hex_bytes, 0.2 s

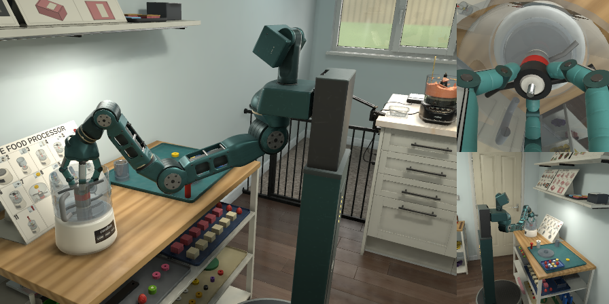R -420 515 1063, -11 99 -1, 98 11 -16, 36, tips 0 -25 152, 23 13 152, -24 14 152. Base. Camera 699, 1 35 94, 100 -2 0

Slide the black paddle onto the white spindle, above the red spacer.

800800800800800800DAD80077D83E8A186087475A86C87A800800800
